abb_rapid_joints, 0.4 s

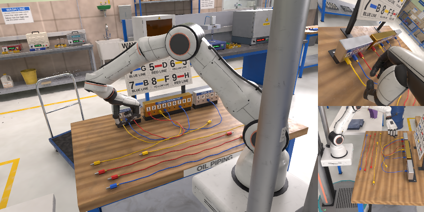R joints -36 38 81 -64 93 93, 632 246 75, 0 -1 -100, 32 -95 1, 2, tips 25 50 154, 25 85 157, 9 62 105, -14 57 93, -31 56 84. Torso joints 530. Base. Camera -306 532 590, 82 -41 -41, -47 -88 -6
MoveAbsJ [-35.8,37.7,80.6,-64.0,92.5,92.7], vmax, fine, tool0;
g_MoveTo 2.0;
Set_thumb [24.5,49.8,154.4];
Set_index [25.3,84.6,156.7];
Set_middle [8.8,61.7,105.0];
Set_ring [-14.1,57.3,93.4];
Set_little [-30.6,55.6,84.3];
Set_torso [530.0];
Set_base [0.0,0.0,0.0];

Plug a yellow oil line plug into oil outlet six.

MoveAbsJ [-41.4,30.4,92.6,-63.3,78.6,93.1], vmax, fine, tool0;
g_MoveTo 1.9;
Set_thumb [24.4,49.9,154.4];
Set_index [25.1,83.7,157.0];
Set_middle [8.3,61.5,105.1];
Set_ring [-14.2,57.3,93.3];
Set_little [-30.3,55.7,84.4];
